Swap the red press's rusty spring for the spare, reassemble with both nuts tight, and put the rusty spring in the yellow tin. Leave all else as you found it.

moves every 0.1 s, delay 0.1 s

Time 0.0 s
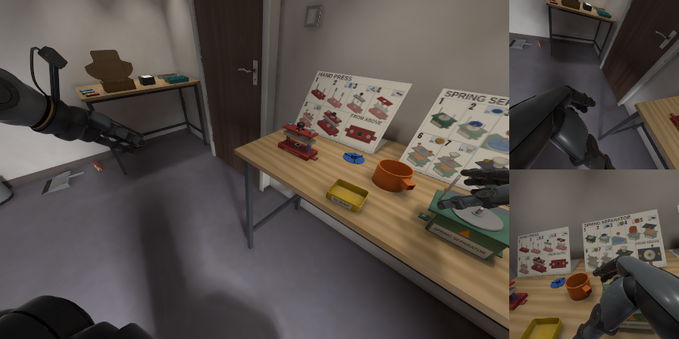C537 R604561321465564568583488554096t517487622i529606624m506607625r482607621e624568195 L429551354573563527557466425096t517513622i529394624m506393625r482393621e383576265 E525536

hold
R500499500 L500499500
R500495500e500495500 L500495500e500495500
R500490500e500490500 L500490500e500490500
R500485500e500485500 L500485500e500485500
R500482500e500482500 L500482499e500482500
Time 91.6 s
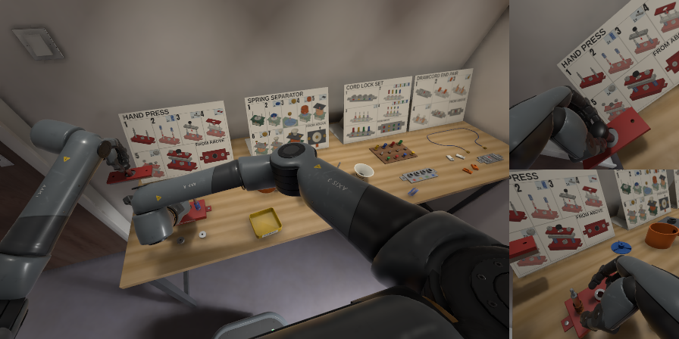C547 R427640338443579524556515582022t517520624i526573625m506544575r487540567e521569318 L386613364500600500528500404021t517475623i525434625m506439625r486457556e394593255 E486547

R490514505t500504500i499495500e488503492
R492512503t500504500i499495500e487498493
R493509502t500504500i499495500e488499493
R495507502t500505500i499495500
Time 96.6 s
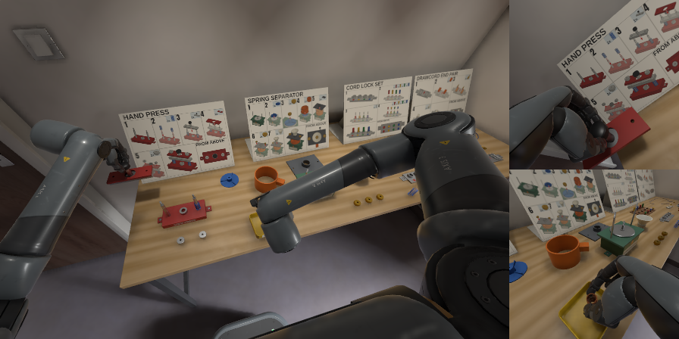C547 R512644334456584531574514566004t517531623i525559624m506545563r486543556e584554320 L386613364500600500528500404022t517475623i525434625m506439625r486457556e394594255 E486547

R501517499
R500513499
R500506499
hold
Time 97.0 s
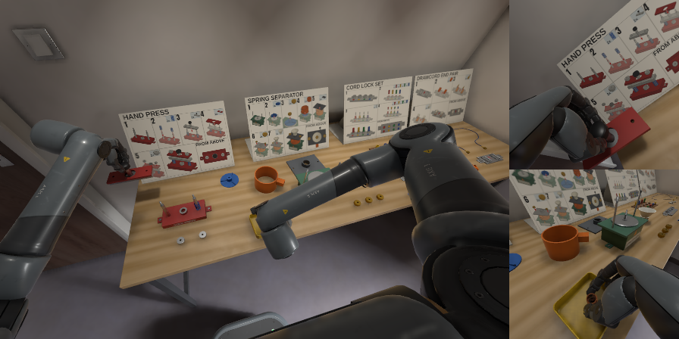C547 R512653334456584531574514566004t517531623i525559624m506545563r486543556e582559320 L386613364500600500528500404022t517475623i525434625m506439625r486457556e394594255 E486547

hold
hold
Rt501506498i499494498
Rt499500500i500499500
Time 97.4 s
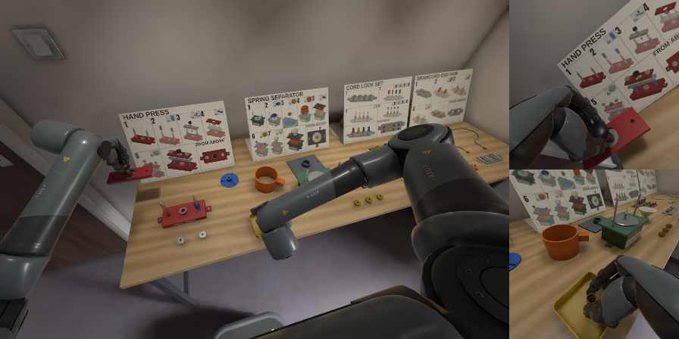C547 R512653334456584531574514566004t517531623i525559624m506545563r486543556e582560320 L386613364500600500528500404022t517475623i525434625m506439625r486457556e394594255 E486547

Rt500499500i500501500
R500499499t500499500i500502500
R502492499t501498500i500502500
R505482498t500497500i500503500
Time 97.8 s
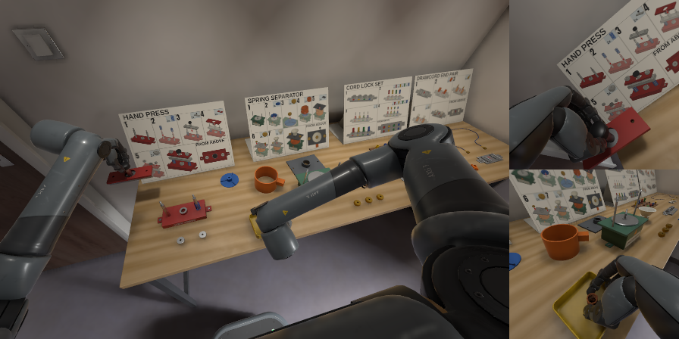C547 R512653334456584531574514566007t516530623i525560625m506545563r486543556e582560320 L386613364500600500528500404022t517475623i525434625m506439625r486457556e394594255 E486547

R515472498501502500500t500492500i501509500m500499504r500499504
R527469499501505500500t500487500i501514500m500500506r500497506
R541479503501509500500t500490500i501512500m500500506r500497507
R551492506501512500500m500500506r500499505
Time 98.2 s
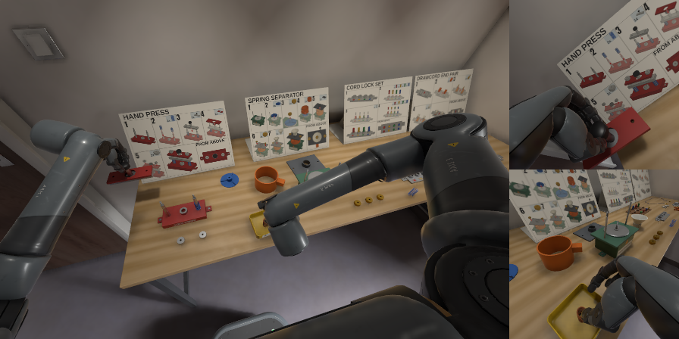C547 R519642333457584534576514564019t517522623i526570625m506544567r487541560e590551317 L386613364500600500528500404022t517475623i525434625m506439625r486457556e394593255 E486547

R555499508501513500500t500498500m500499505r500500504
R555500508501513500500i500501500m500499504
R555499509501514500500m500500502r500500502e527482470
R554499508501514500500e522483471
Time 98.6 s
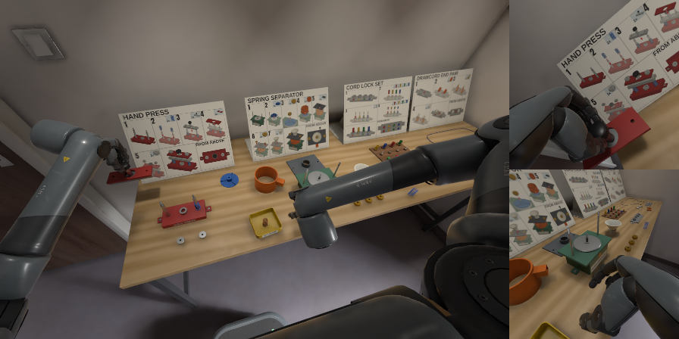C547 R542640337464583542586513548028t517516623i526576625m506544574r487540566e605544305 L386613364500600500528500404022t517475623i525434625m506439625r486457556e394594254 E486547

R555499508501513500500
R556499509501513500500
R555499509501514500500 Lt502481495i499513496m500507497
R554500508501514500500
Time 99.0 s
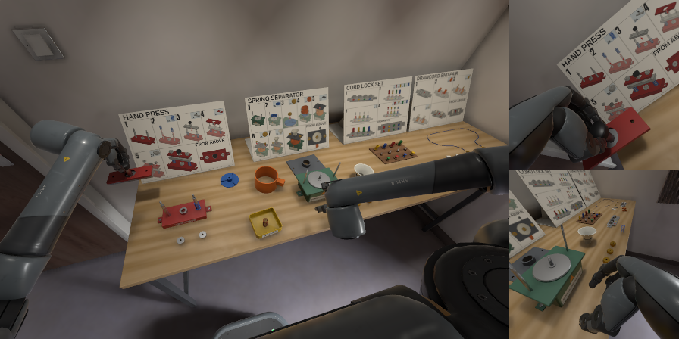C547 R567640341472582550594514530028t517516623i526577625m506544575r487540567e614537291 L386613364500600500528500404022t517475623i525434625m506439625r486457556e394594255 E486547

R554499509501513500500
R554499509501513500500
R555499509501513500500
R555499509501513500500
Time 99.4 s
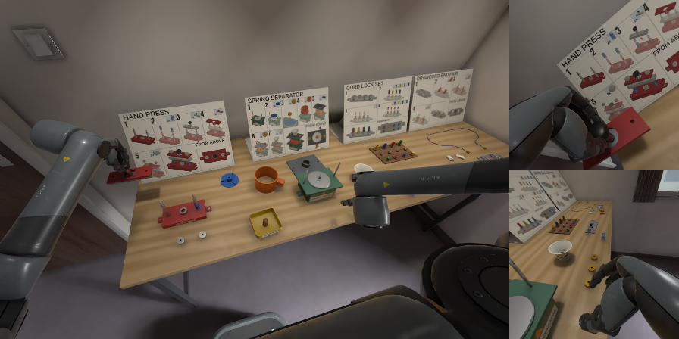C547 R591639346483581556599514510028t517516623i526577625m506544575r487540567e618533280 L386613364500600500528500404022t517475623i525434625m506439625r486457556e394594255 E486547

R555499509501513500500
R554499509501513500500
R554499509500514500500
R555499509500514500500
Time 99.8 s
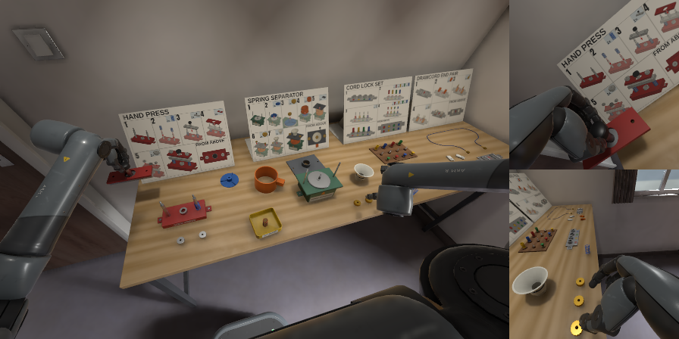C547 R616639350494580560599514491028t517516623i526577625m506544575r487540567e619531275 L386613364500600500528500404022t517475623i525434625m506439625r486457556e394594255 E486547

R554499509501513500500
R554499509501513500500
R555499509501513500500
R553499509501513500500
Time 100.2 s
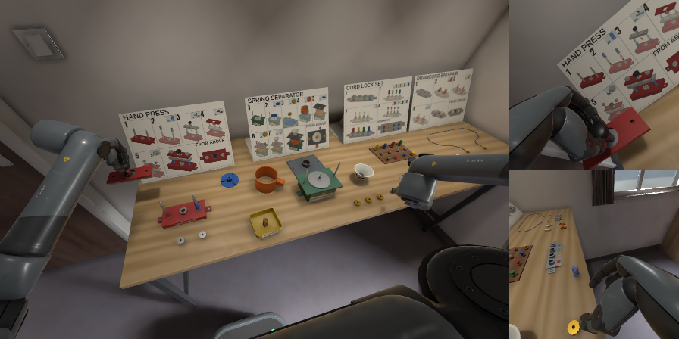C547 R640639354506580560594515470028t517516623i526577625m506544575r487540567e619532276 L386613364500600500528500404022t517475623i525434625m506439625r486457556e394594255 E486547

R547499508501512500500e496506514
R538499506501509500500
R522498504500505499500
hold
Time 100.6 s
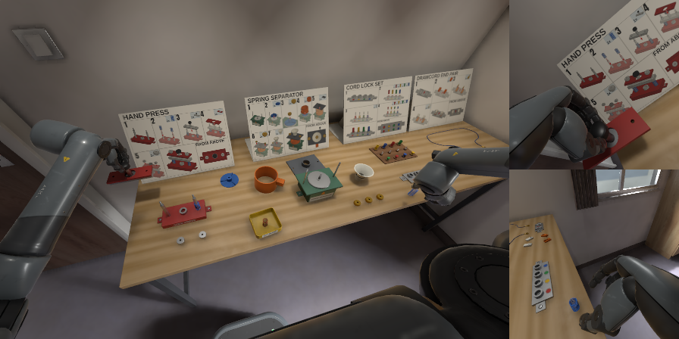C547 R661638358516579560588517455028t517516623i526577625m506544575r487540567e618535282 L386613364500600500528500404022t517475623i525434625m506439625r486457556e394594254 E486547

hold
hold
hold
hold
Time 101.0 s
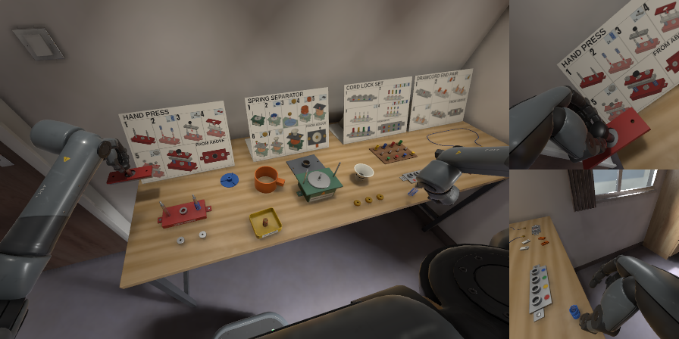C547 R663638358517579559587515453028t517516623i526577625m506544575r487540567e618536282 L386613364500600500528500404022t517475623i525434625m506439625r486457556e394594255 E486547

R500501500
hold
hold
R500500499
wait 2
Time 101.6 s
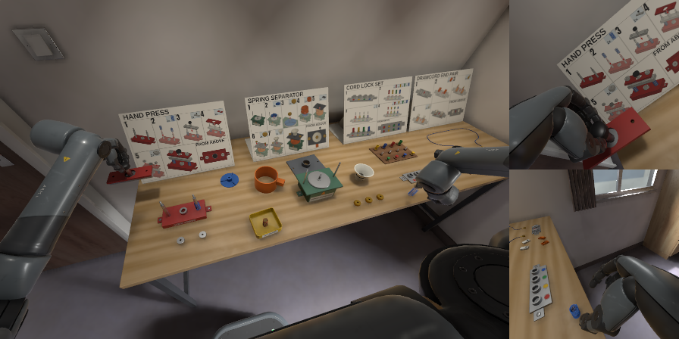C547 R663639358517579559587515453028t517516623i526577625m506544575r487540567e618536283 L386613364500600500528500404022t517475623i525434625m506439625r486457556e394594255 E486547

R502511505t500505500i499496500
R505522511
R505525514t500505500i499496500
R505523514t500504500i499496500
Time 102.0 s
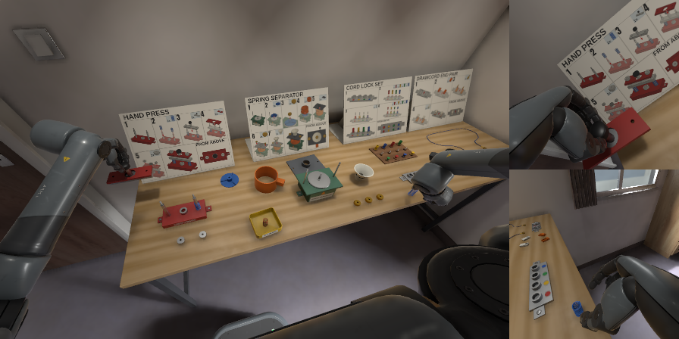C547 R664645362517579559587515453023t517520624i526573625m506544575r487540567e616540287 L386613364500600500528500404022t517475623i525434625m506439625r486457556e394594255 E486547

R504519512t500504500
R504516510t500504500i500496500
R503512508t500504500i500496500
R502508505t500504500
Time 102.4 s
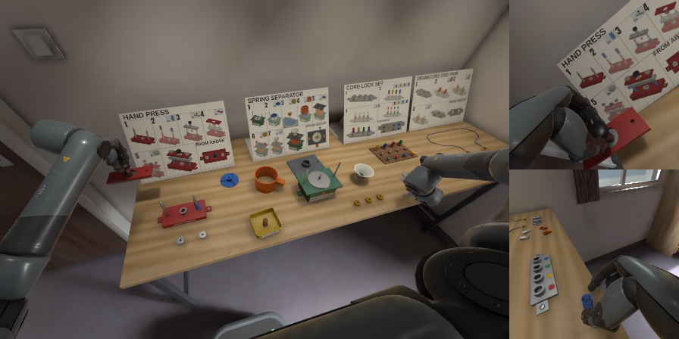C547 R666653367517579559587515453016t517524624i525569625m506544575r487540567e613548295 L386613364500600500528500404022t517475623i525434625m506439625r486457556e394594255 E486547

R501504502t500504500i500496500
Rt500504500i500496500
Rt500504500i500496500
Rt500504500i500496500
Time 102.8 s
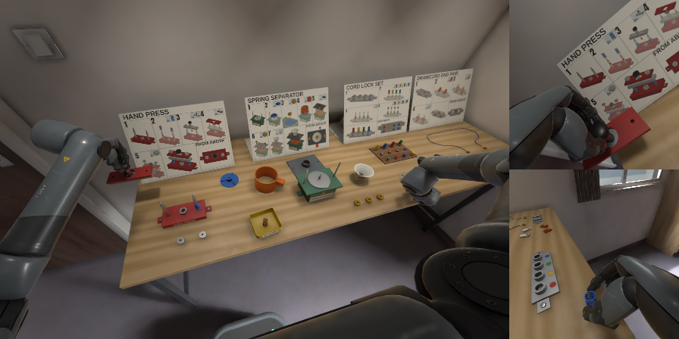C547 R666655368517579559587515454009t517529624i525564625m506544575r487540567e612551296 L386613364500600500528500404022t517475623i525434625m506439625r486457556e394594255 E486547

Rt500504500i500496500
Rt500501500i500499500
Rt501505498i500496498m500500499r500500499
Rt501510497i499491497m500500497r500500497
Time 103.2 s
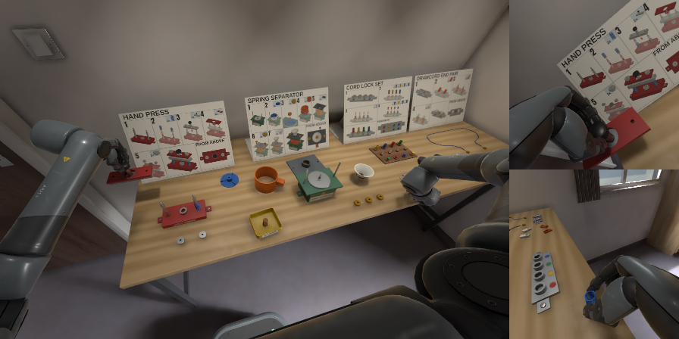C547 R666655368517579559587515454006t516531624i525562625m506544575r487540567e612551296 L386613364500600500528500404022t517475623i525434625m506439625r486457556e394594255 E486547

R501498500t502513496i499488496
R501492500t502511497m500500497r500500497
R498483500t502512497m500500497r500500497
R489473498m500500497r500500497
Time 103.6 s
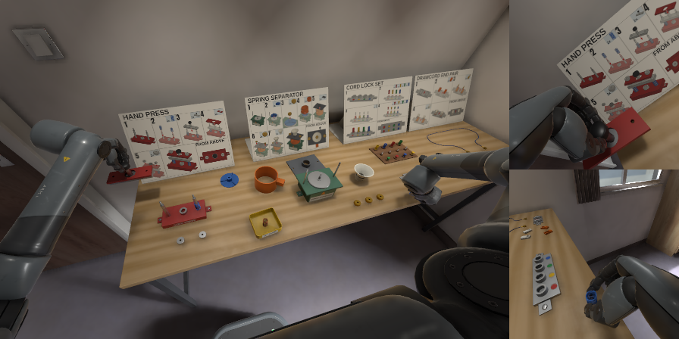C547 R666652368518579559587515453004t516532623i525560624m506544571r487540563e612550296 L386613364500600500528500404022t517475623i525434625m506439625r486457556e394593254 E486547

R478466495500499500500m500500497r500500497
R464469492500495500500
R454475490500490501500t504511497i499489496m500500497r500501497
R449479489501488501500
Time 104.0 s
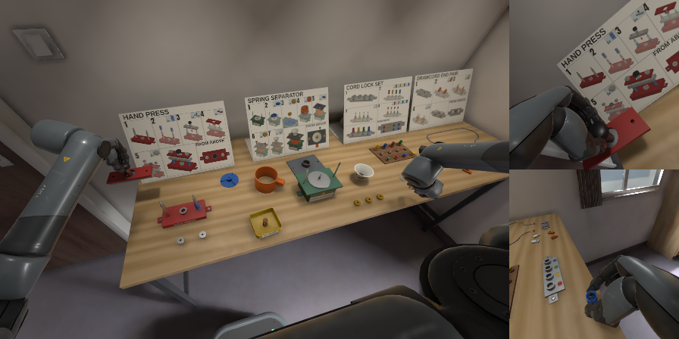C547 R654639366514579560590515458003t515533623i525561624m506544568r487540560e616539288 L386613364500600500528500404022t517475623i525434625m506439625r486457556e394594255 E486547

R448481489500489500500m500500497
R447483489500489500500r500501499
R446484489500490500500
R446484489500490500500
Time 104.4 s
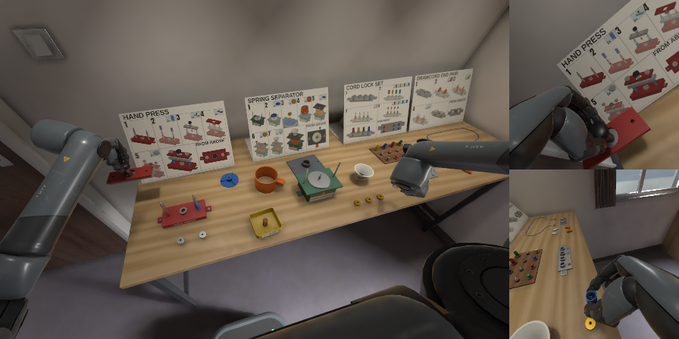C547 R634632361505579561595515472003t516533623i525561624m506544564r487541557e619531277 L386613364500600500528500404022t517475623i525434625m506439625r486457556e394594255 E486547

R447483490500490501500
R447484489500490501500
R447486489500490500500
R446487490500490500500
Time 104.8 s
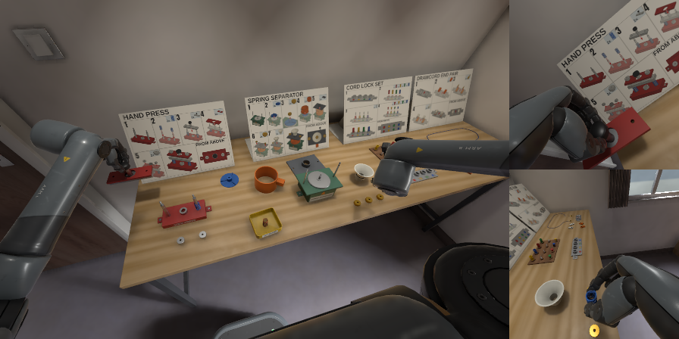C547 R607624356495579561598516489003t516533623i525561624m506544564r487542557e620529272 L386613364500600500528500404022t517475623i525434625m506439625r486457556e394593255 E486547

R445489491500490501500
R445491492500490501500
R445493492500490500500
R445495493500490500500e491503528
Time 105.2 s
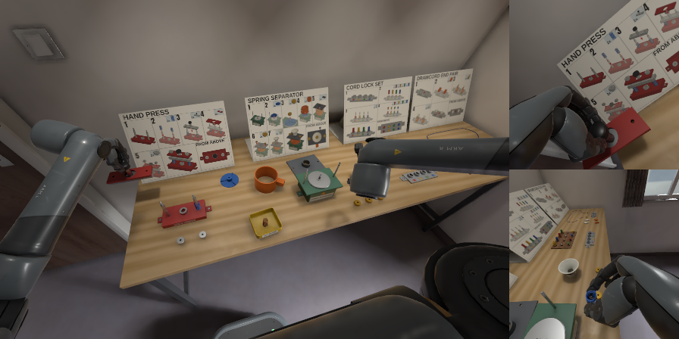C547 R582619352485579560599516504003t516533623i525561624m506544564r487542557e619529275 L386613364500600500528500404022t517475623i525434625m506439625r486457556e394594255 E486547

R445497494500490500500
R445498495500490500500
R444501494500490501500
R444501494500489501500
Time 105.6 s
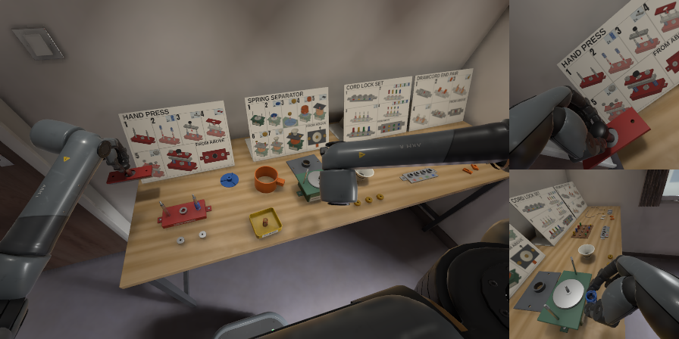C547 R560618349478579557597515517003t516533623i525561624m506544564r487542557e613531290 L386613364500600500528500404022t517475623i525434625m506439625r486457556e394593255 E486547

R444502494500489500500
R444502495500490500500e465509541
R444502496500490501500e461508537
R444502496500490501500
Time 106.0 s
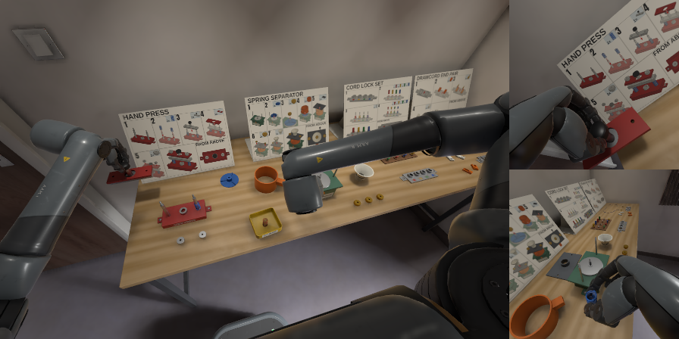C547 R531619347468579552593515534003t516533623i525561624m506544564r487542557e600535308 L386613364500600500528500404022t517475623i525434625m506439625r486457556e394594255 E486547

R445501495500490500500
R445501494500490500500
R445501495500490501500
R444501495500489501500
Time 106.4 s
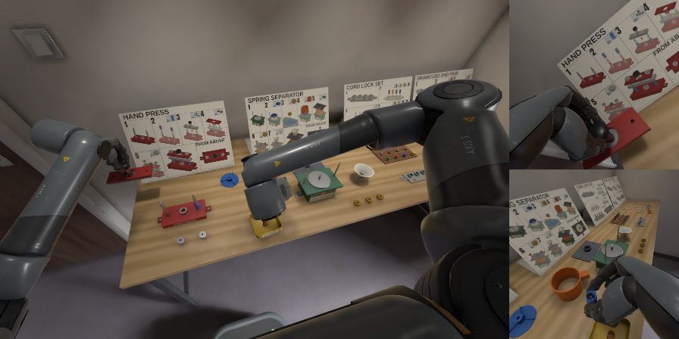C547 R506620344461579547587515547003t516533623i525561624m506544564r487542557e581540321 L386613364500600500528500404022t517475623i525434625m506439625r486457556e394593255 E486547

R444502495500489501500
R444502495500490501500
R444501495500490500500
R445501495500489500500
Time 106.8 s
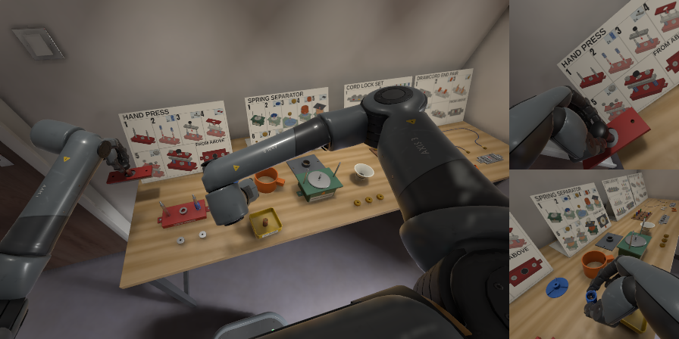C547 R481620342454579540579516560003t516533623i525561624m506544564r487542557e562545327 L386613364500600500528500404022t517475623i525434625m506439625r486457556e394593255 E486547

R445501495500489501500
R444501496501490501500
R444501496501490501500
R444501495500490501500
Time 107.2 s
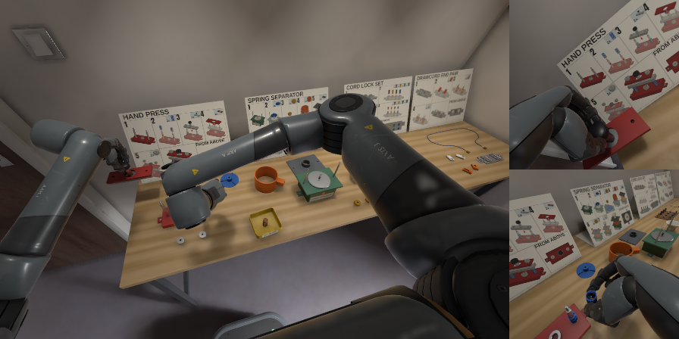C547 R456621340448579533568515571003t516533623i525561624m506544564r487542557e543548327 L386613364500600500528500404022t517475623i525434625m506439625r486457556e394593255 E486547

R446501496500490501500
R452500496500491501500
R462500497500492501500
R479500499
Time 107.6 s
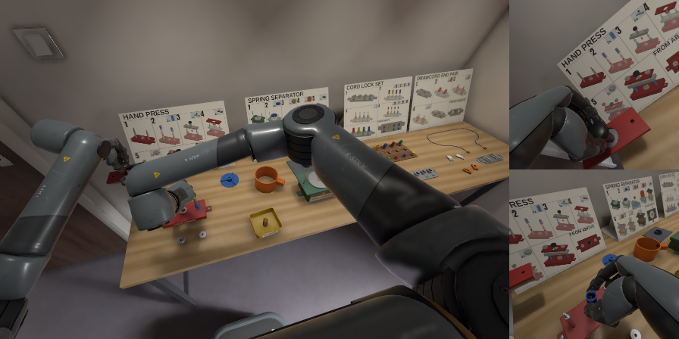C547 R433622338444579525558516580003t516533623i525561624m506544564r487542557e527552323 L386613364500600500528500404022t517475623i525434625m506439625r486457556e394593255 E486547

hold
hold
hold
R501500500
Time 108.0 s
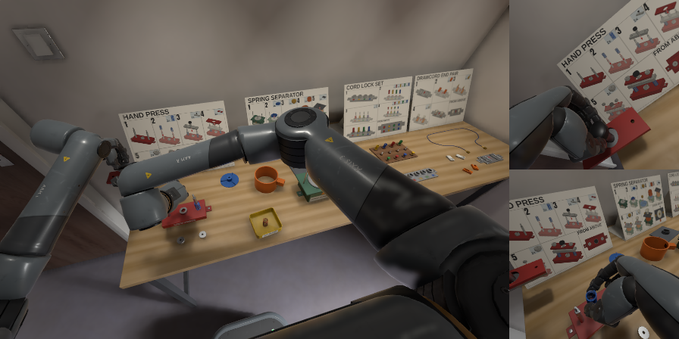C547 R429622338443579523556516581003t516533623i525561624m506544564r487542557e523552322 L386613364500600500528500404022t517475623i525434625m506439625r486457556e394593255 E486547

hold
R495500501
R487500505
R481500507
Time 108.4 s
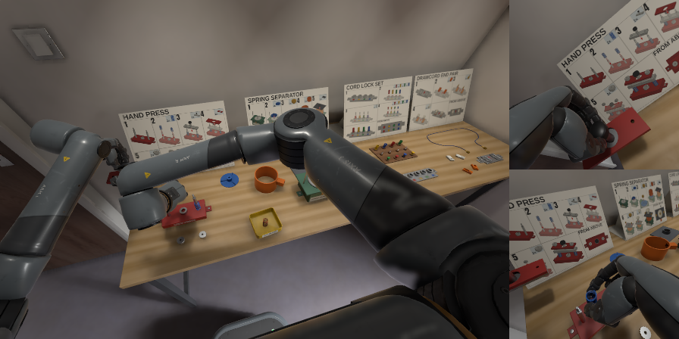C547 R428622338443579524556516581003t516533623i525561624m506544564r487542557e522552322 L386613364500600500528500404022t517475623i525434625m506439625r486457556e394593255 E486547

R479500507
R483503505
R493509502
R500514500
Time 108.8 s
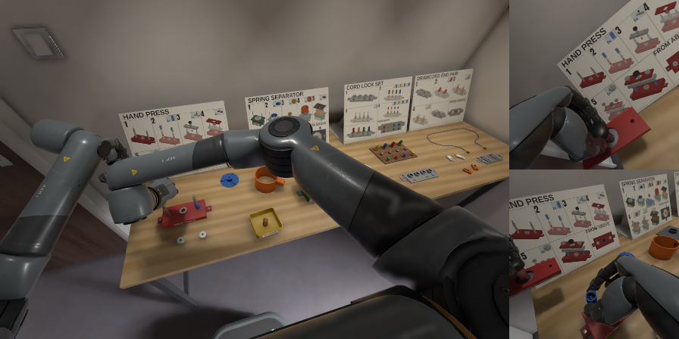C547 R420623341443579523556516581003t516533623i525561624m506544564r487542557e516554318 L386613364500600500528500404022t517475623i525434625m506439625r486457556e394593255 E486547

R501515500
R501515500
R500515499
R500512499
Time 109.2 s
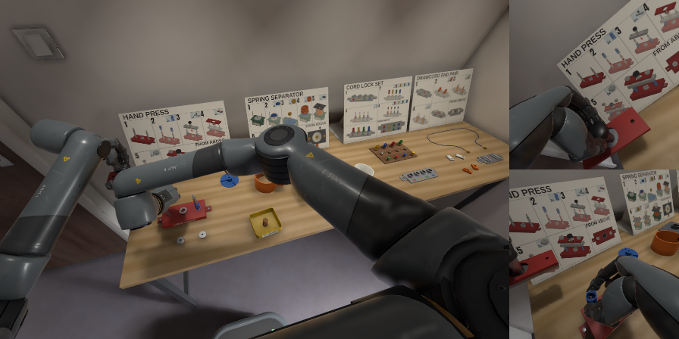C547 R420630341443579524556516581003t516533623i525561624m506544564r487542557e514558317 L386613364500600500528500404022t517475623i525434625m506439625r486457556e394593255 E486547

R501505499
hold
hold
hold
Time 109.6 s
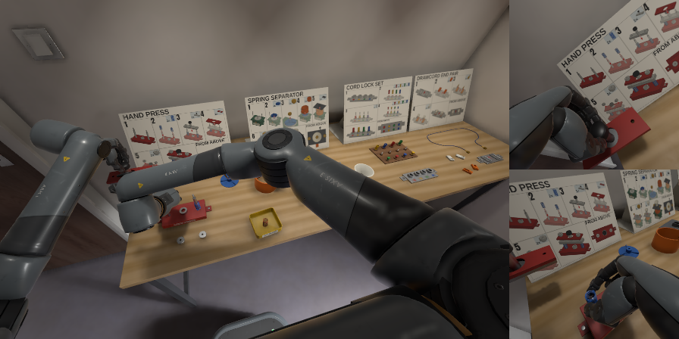C547 R420633341443579523556516581003t516533623i525561624m506544564r487542557e514560316 L386613364500600500528500404022t517475623i525434625m506439625r486457556e394593255 E486547

hold
hold
R500498500
hold
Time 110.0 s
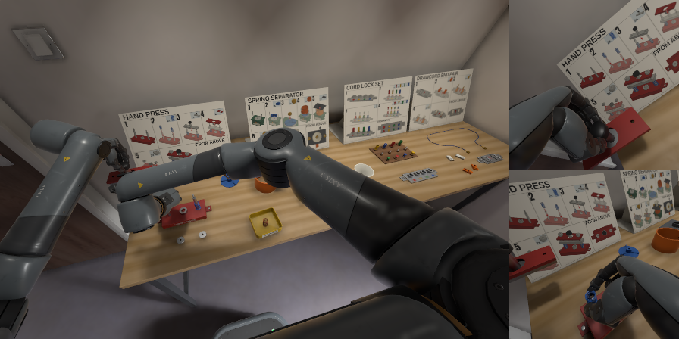C547 R420633341443579524556516581003t516533623i525561624m506544564r487542557e514560316 L386613364500600500528500404022t517475623i525434625m506439625r486457556e394593255 E486547

hold
hold
R501512499
R501524499
R500529499
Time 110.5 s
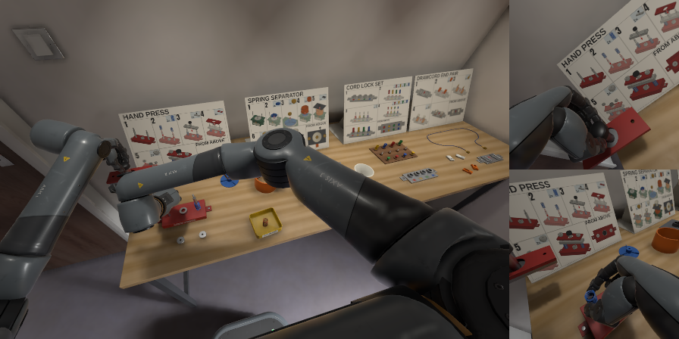C547 R420634341443579524556516581003t516533623i525561624m506544564r487542557e513560316 L386613364500600500528500404022t517475623i525434625m506439625r486457556e394593255 E486547

R500528499
R500524499
R500516499
R500508499
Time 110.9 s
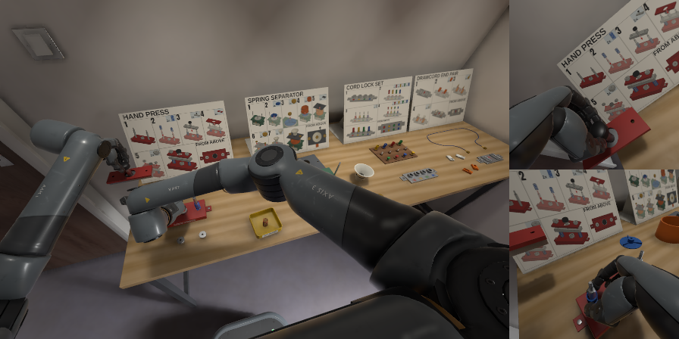C547 R420647341443579524556516581003t516533623i525560624m506544564r487542557e511567312 L386613364500600500528500404022t517475623i525434625m506439625r486457556e394593255 E486547

Li499514495m500506498
hold
hold
Rt502505498i499494498
